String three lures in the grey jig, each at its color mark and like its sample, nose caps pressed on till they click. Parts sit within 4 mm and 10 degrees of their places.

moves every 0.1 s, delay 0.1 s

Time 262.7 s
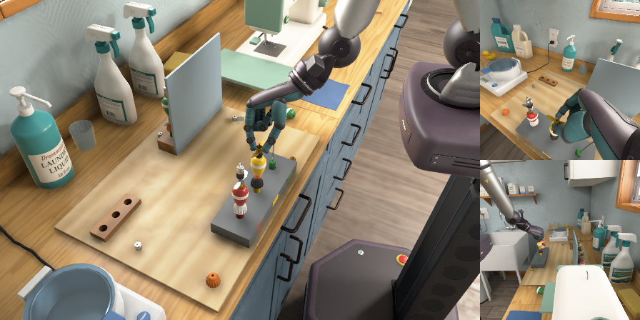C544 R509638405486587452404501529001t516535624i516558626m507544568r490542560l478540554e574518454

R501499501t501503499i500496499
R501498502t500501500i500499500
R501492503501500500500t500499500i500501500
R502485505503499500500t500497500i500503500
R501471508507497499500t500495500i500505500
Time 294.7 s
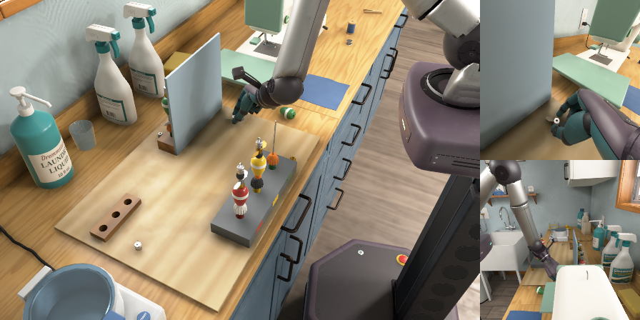C544 R497674474450587502504500600009t515530625i516564626m507544574r490540566l479539560e544549467

Rt500506500i500493500
hold
Rt500506500i501492500
Rt500502499i501496499
Rt500506498i501493497m500500499r500500499l500500499
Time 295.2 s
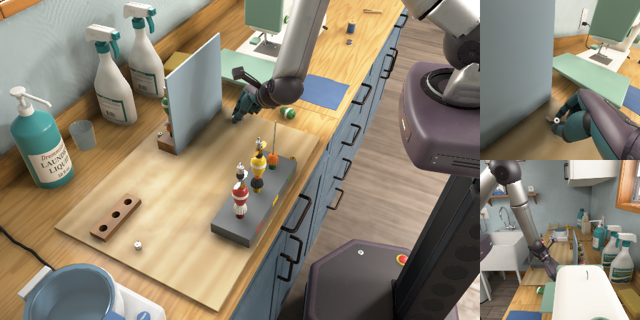C544 R497674474450587502504500600002t515534625i516558627m507544574r490540566l478539560e544549467

Rt501507497i501493497m500500497r500500497l501500497
R501498500t501508498i501493498
R502493499500499500500m500500497r500500497l501500497
R503485496500497500500m500500497r500500497
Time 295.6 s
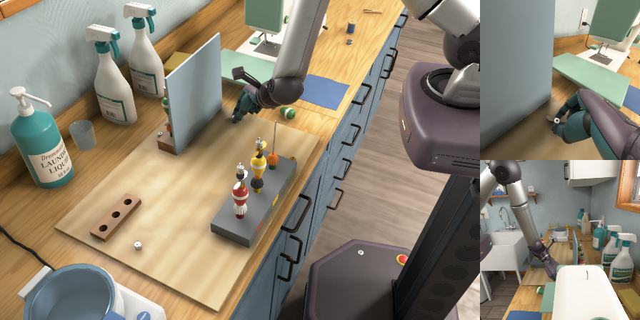C544 R497674474450587502504500600001t515534625i516558626m507544571r490540563l479539557e545548467

R507475488500491500500
R511467479500485500500m500500497r500501498l500501498
R515464471500480501500
R518465466500477501500
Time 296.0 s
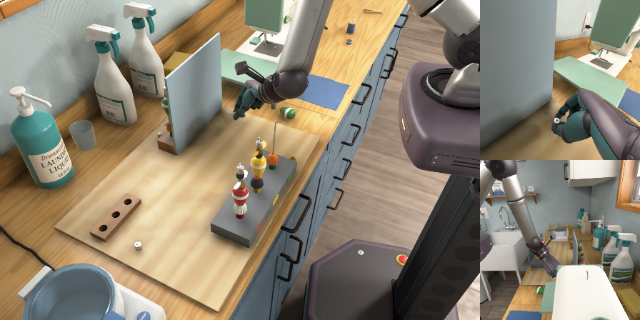C544 R499666469450587496492500600001t515534625i516558626m507544567r490541560l479540554e550540465

R519467464500475500500r499501499
R520468464500474500500
R521466467500474500500
R521464469500473500500
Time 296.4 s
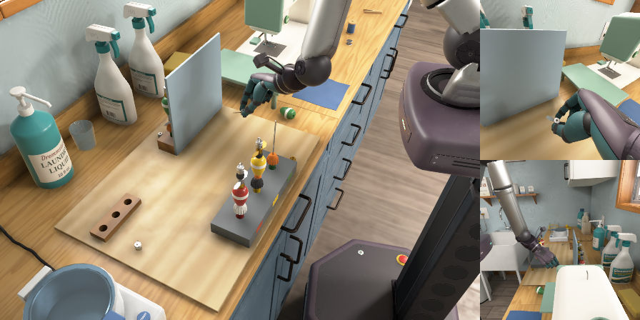C544 R504657460452587485470500595001t515534625i516558626m507544567r490541559l479540554e559530462

R522463472500473500500
R521462472500473500500
R521463471499474500500
R520463469499474500500
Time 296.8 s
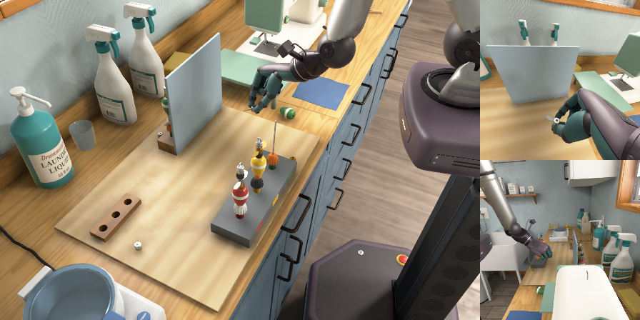C544 R511644449459587471442500581001t515534625i516558626m507544567r490541559l479540554e575519458

R519464467500474500500
R518465466500474500500
R516468465500474500500
R514473465500476500500
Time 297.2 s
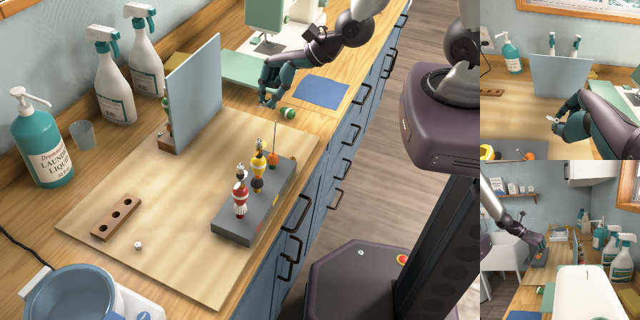C544 R516634438468586461422500563001t515534625i516558626m507544567r490541559l479540554e591511451

R510482469500481500500
R505490475500487500500
R502496483
R500498491500496500500
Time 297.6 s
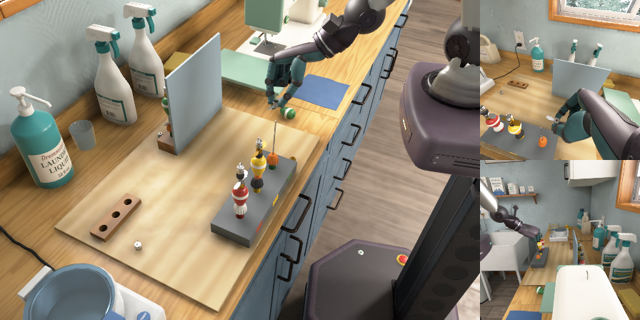C544 R519629430475587457413500549001t515534625i516558626m507544567r490541559l479540554e598509448

hold
hold
hold
R500500500499500500500
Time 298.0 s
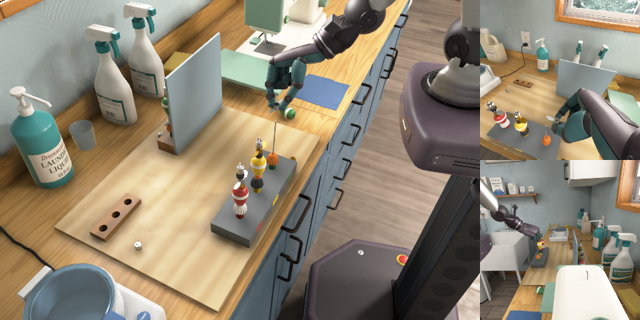C544 R519629429476587456412500547001t515534625i516558626m507544567r490541559l479540554e598509448

hold
hold
hold
R500500495500496500500
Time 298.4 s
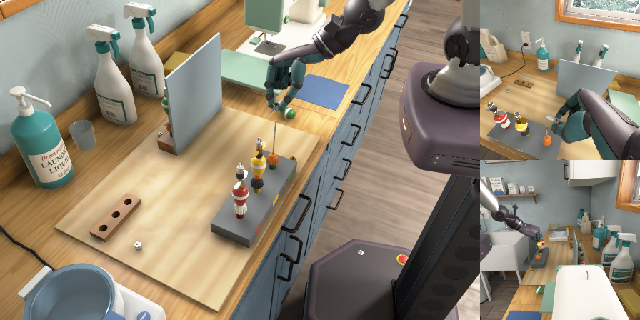C544 R519629428476587456412500547001t515534625i516558626m507544567r490541559l479540554e598509449

R500502490500491500500
R499503486500487500500e495508523
R499504485500486500500e494509526
R499504488e493508521
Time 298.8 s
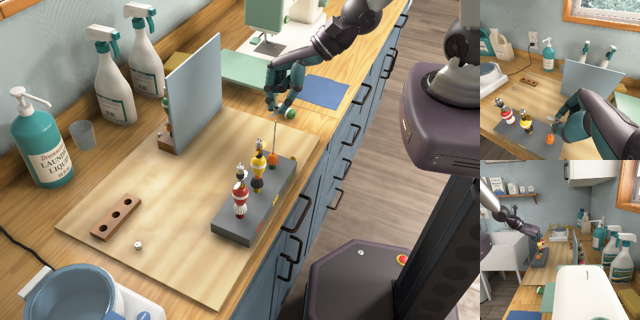C544 R518630424482587453407500536001t515534625i516558626m507544567r490541559l479540554e597511454

R500505493e491507514
R501507496e490505509
R501509499500499500500e488505507
R501512499
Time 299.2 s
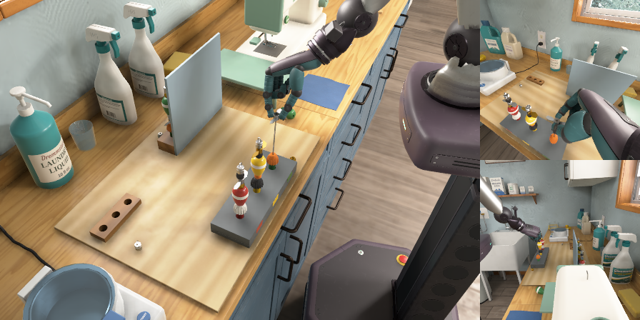C544 R518632423483587453406500533001t515534625i516558626m507544567r490541559l479540554e594513458

R501517500
R500528500
R500540500
R500549501
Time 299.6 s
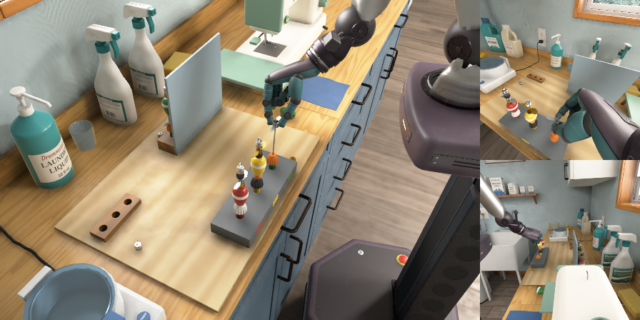C544 R518639423483586452406500533001t515534625i516558626m507544567r490541559l479540554e585517463

R501553501
R502546501
R503535500
R503521500
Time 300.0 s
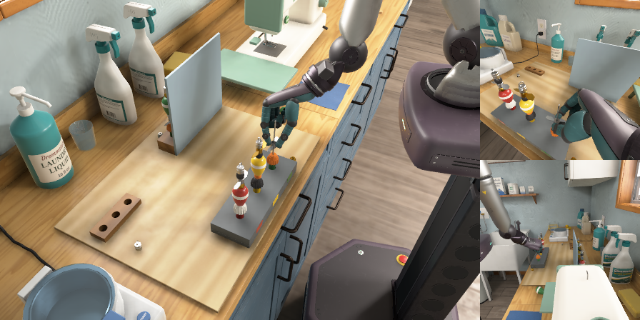C544 R518654423484586452406500533001t515534625i516558626m507544567r490541559l479540554e568529471

hold
hold
R501501500
hold
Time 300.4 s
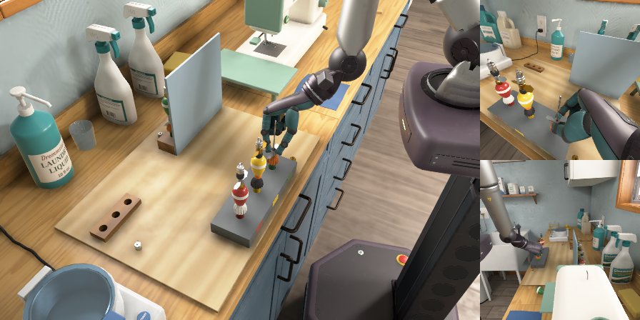C544 R518656423484587453406500533001t515534625i516558626m507544567r490541559l479540554e565532472

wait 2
R501499500t501505499i501495499
R501498501t500502500i500498500
R502493503t500499500i500501500
R503485505501501500500t500497500i500503500
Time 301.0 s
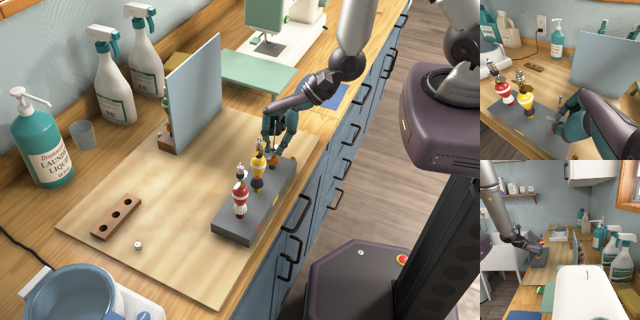C544 R518656423484587453406500533003t515533625i516559627m507544567r490541559l479540554e566532472

R503471509503503497500t500495499i500505499
R502457514505506494500t500493499i499508499m500500502r500500502l500500502
R499445517508509491500t500496500i499505500m500501504r500499505l500498503
R497440518510511489500t500499500i499502500l501498503
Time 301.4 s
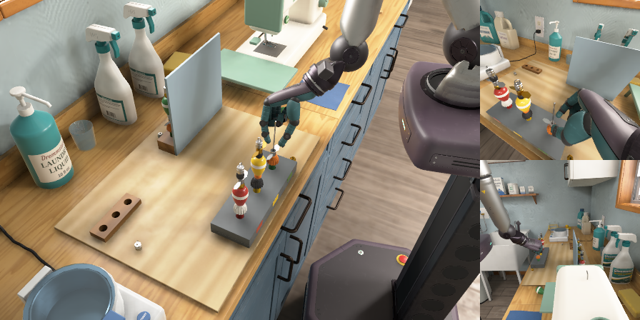C544 R519646427486589457407503538012t515527624i515566626m507544569r490541562l478540556e578519462

R493445515510510490500m500500502r500499503l501499503
R490454512508507492500m499500502r500500502
R488464509507504494500
R487469509506502495500m500500502r500500501l500500501
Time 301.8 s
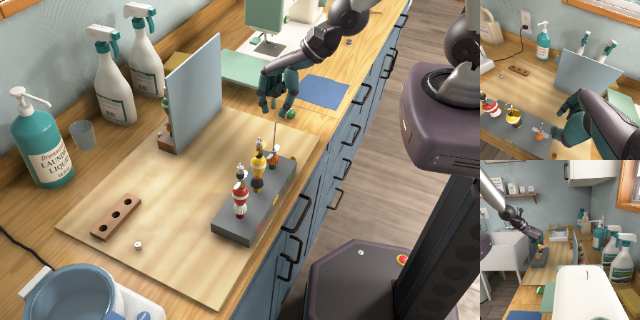C544 R517632431490594466411507546012t515528624i515566626m506544571r490540565l479539558e595508439

R484470509506502496500
R478470510506504497500m500500502
R471471512505507498500e500499479
R464477512504512501500m500499501e490501484
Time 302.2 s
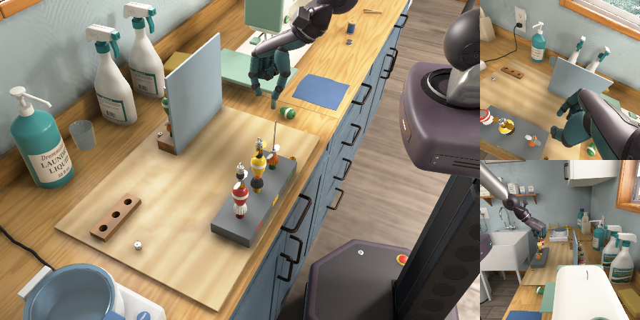C544 R511624434494596472413508549012t515528624i515566626m506544573r490540566l479538559e598506430

R460485512501516504500e479503485
R465493509501519505500e476504479
R475496505502520505500
R486496503504518504500
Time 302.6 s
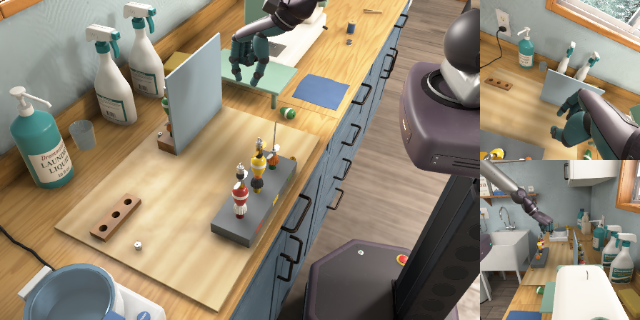C544 R499619437487596476423505564011t515528624i515565626m507543574r490540566l479538559e592507424

R494494502504514504500
R498494501504510503500
hold
hold
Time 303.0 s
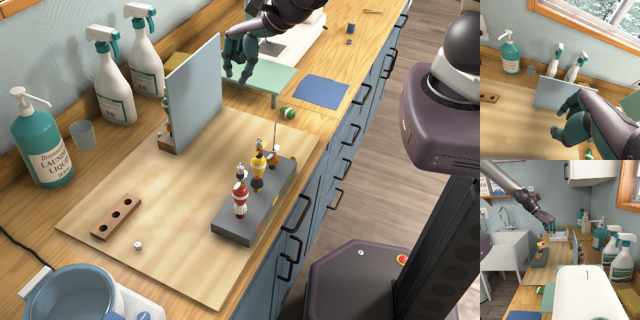C544 R497618438481596482431500573011t515528624i515565626m507543574r490540566l479538559e591508417

R501499501
hold
hold
hold
B500505495
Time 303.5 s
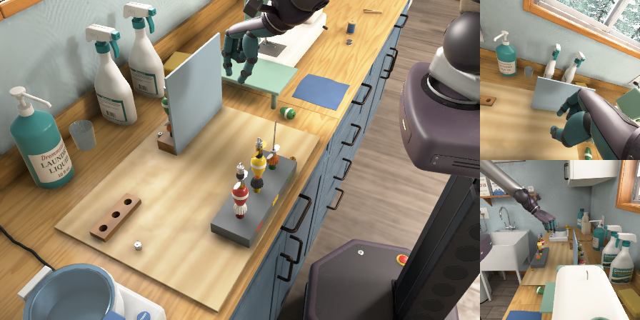C544 R497618438481597483433500574011t515528624i515565626m507543574r490540566l479538559e591508417

B501516486
B503529474
B505540463
B507549454
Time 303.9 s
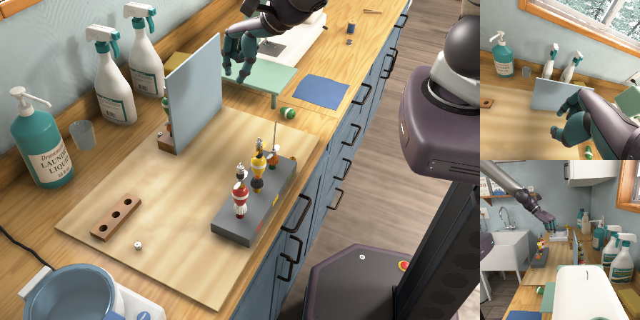C544 R495618437479597484438500578011t515528624i515565626m507543574r490540566l479538559e587508409

B508557447
B508563443
B509565440
B509565440
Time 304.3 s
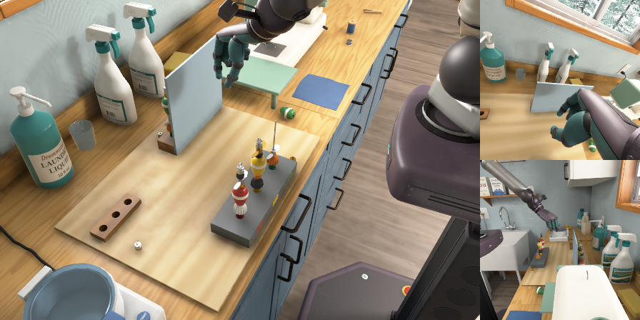C544 R489618433477597488451500587011t515528624i515565626m507543574r490540566l479538559e576508392

B509562441
B508558446
B507551452
B505542461
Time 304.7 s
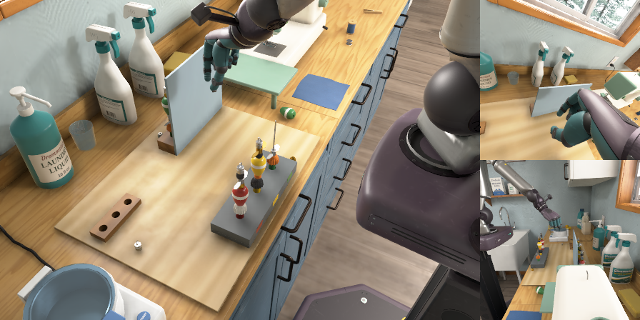C544 R483618431476597492466500594011t515528624i515565626m507543574r490540566l479538559e563508377

B504531471
B502519483
hold
hold
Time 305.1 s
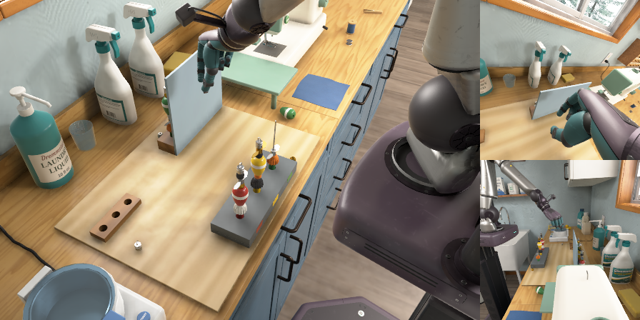C544 R481618431475597493471500596011t515528624i515565626m507543574r490540566l479538559e557508372

hold
hold
hold
hold
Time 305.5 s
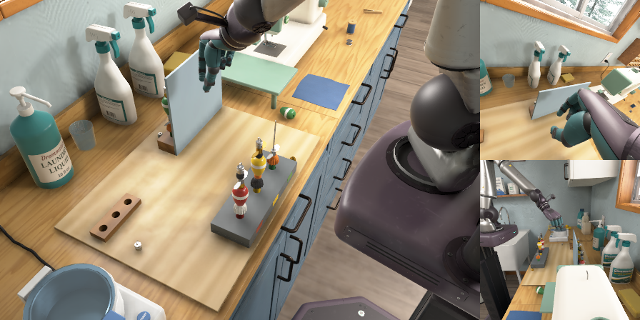C544 R481618431475597493470500596011t515528624i515565626m507543574r490540566l479538559e557508372

hold
hold
R496497503500500499500t500501500i500499500
R489495507501501497500
R476490515502502494500
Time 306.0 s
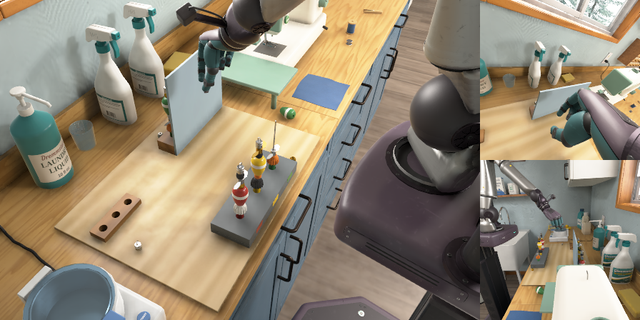C544 R480618431476597493470500595011t515528624i515565626m507543574r490540566l479538559e556508373

R463485522502504490500
R452482529503506487500
R445484532503507485500
R444496533502510484500
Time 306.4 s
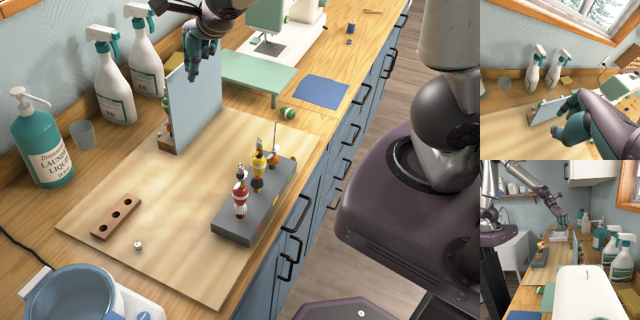C544 R468613440487599497476500597010t515529624i515565626m507543574r490540566l479538559e545512376

R446511533502513484500
R454530531502516485500
R462545528502518487500
R470556524502517487500
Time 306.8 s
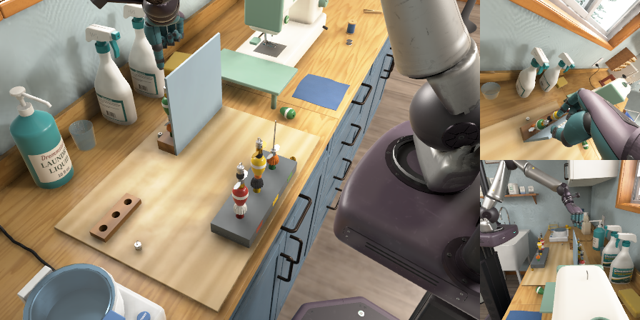C544 R454617448502600499488501599010t515529624i515565626m507543574r490540566l479538559e523525381

R476562522501516487500
R481566521501513485500
R485568519500511483500
R488569515499511483500
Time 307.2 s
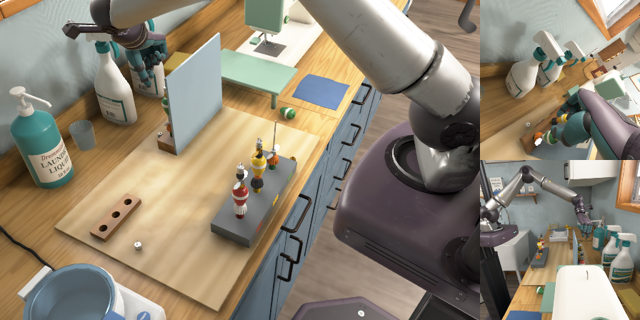C544 R446636455517599499505500600010t515529624i515565626m507543574r490540566l479538559e505547387

R491568510498512483500
R495563504498513486500
R498557499498514490500
R502545496499511494500
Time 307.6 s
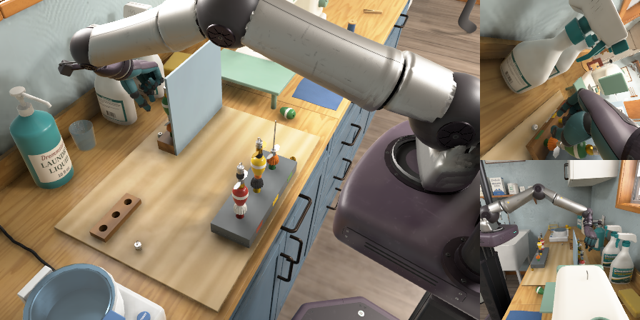C544 R444658458535594493519500598010t515529624i515565626m507543574r490540566l479538559e495573395

R504533496
R504520497
R504510499500501499500
hold
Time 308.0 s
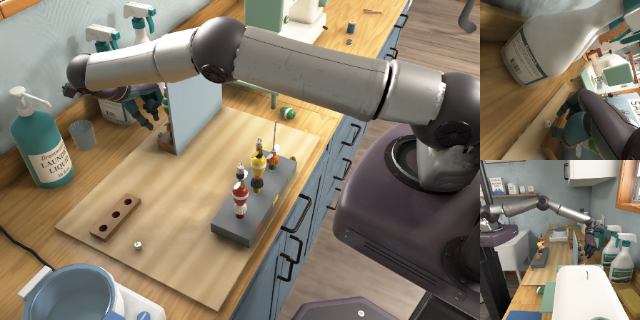C544 R444666457537593491525500597010t515529624i515565626m507543574r490540566l479538559e494582397

hold
hold
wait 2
R503502500t500499500i500501500
R504507500
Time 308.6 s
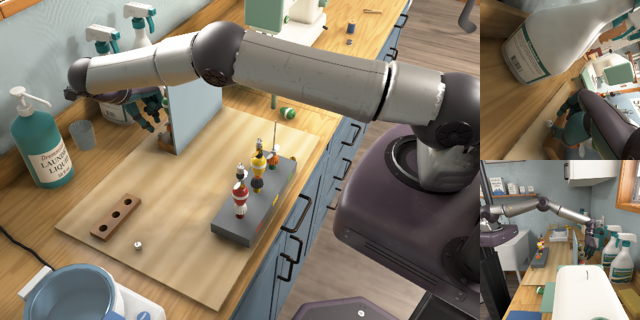C544 R445667457537592491525500597010t515529624i515565626m507543574r490540566l479538559e494583397

R507513499
R508518499
R509518498
R508515499
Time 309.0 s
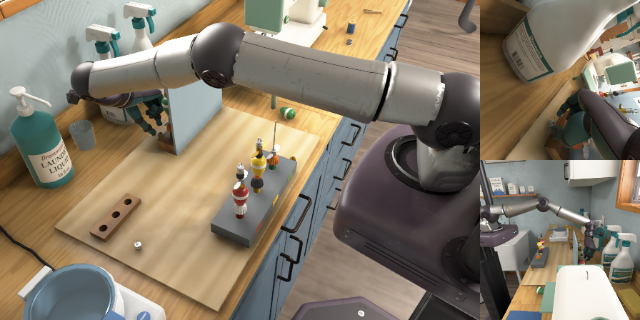C544 R446671457537592491525500597011t515528624i515566626m507543574r490540566l479538559e494584396

R506509499
hold
hold
hold
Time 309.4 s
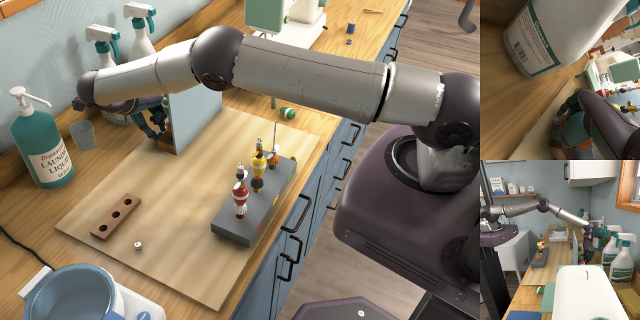C544 R447674457537592491525500597011t515528624i515566626m507543574r490540566l479538559e493584396

hold
Rt500505500i501494500
hold
Ri501494500
Rt499504500i500494500
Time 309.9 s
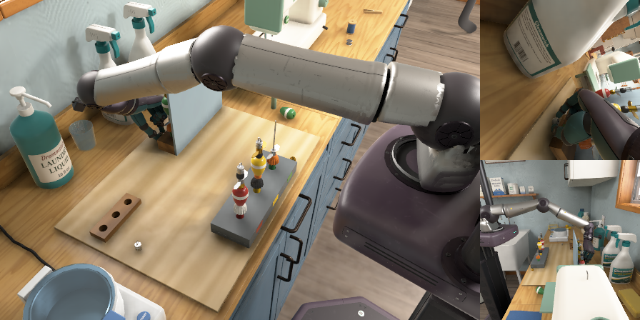C544 R447674457537592491525500597004t515532624i516560626m507543574r490540566l479538559e493584396

Rt499500500i500498499
Rt500504499i500495498m500500499r500500499l500501500
Rt501506498i501494498m500500497r500500497l501501498
Rt502507498
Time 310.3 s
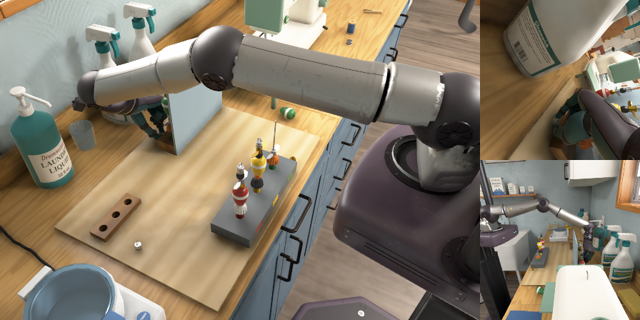C544 R447674457537592491525500597003t515533624i516558625m507543573r490540565l479539559e493584396

R500496500t501506498m500500497r500500497l501500497
R498489500499501501500i501494498m500500497r500500497
R494477500m500500497l500500498
R491462500499501502500m500500497r500501498l500501498
